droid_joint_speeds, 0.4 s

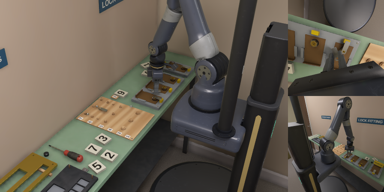R joints 15 36 122 1 23 133, 339 -72 55, -1 1 -100, -51 86 1, 15. Torso joints 473. Base. Camera -260 1253 1008, 37 -74 -57, -89 -46 2

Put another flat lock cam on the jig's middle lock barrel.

[0.55, 0.04, -0.03, 0.00, -0.02, 0.66, 1.00, 0.000, 0.000, 0.000, 0.000]
